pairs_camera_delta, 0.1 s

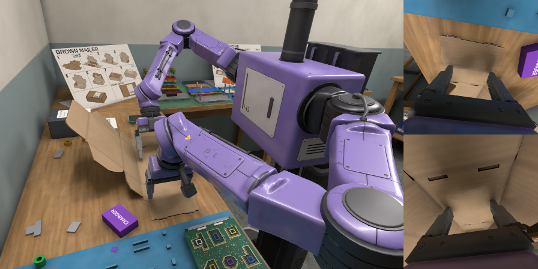R -159 63 817, 11 99 0, 94 -10 34, 86. L -90 143 630, -18 68 71, -94 10 -33, 80. Base. Camera 455, 6 -89 -45

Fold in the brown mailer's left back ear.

R: position x=-1 y=+9 z=+5 rotation rx=+0.3 ry=-0.1 rz=+0.1 grip=-1 | L: position x=-18 y=+0 z=-15 rotation rx=+0.9 ry=+0.0 rz=+0.1 grip=+4 | base forward=+0 left=+0 turn_left=+0.0
